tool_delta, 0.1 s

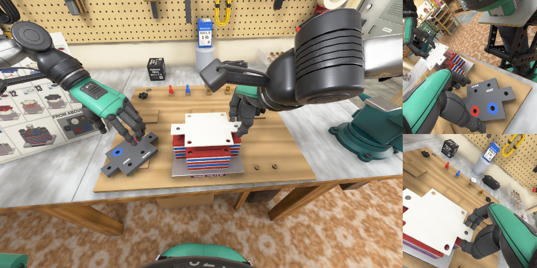R 85 255 254, -5 100 2, -6 -2 100, 27, tips 16 26 124, 24 68 125, 6 68 125, -10 43 56, -22 42 51. L -216 296 262, 0 100 -2, -94 1 35, 89, tips 15 6 125, 21 -97 127, 4 -99 125, -13 -100 121, -27 -96 106. Base. Head 3 44. Camera 394, 0 75 66, 100 0 0

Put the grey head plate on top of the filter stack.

R499499507500500500485t501512497i499492498m500495499r500500500l500500500 Lt500500500i500496499m500501500r500500500l499497498 B500500500 E500499
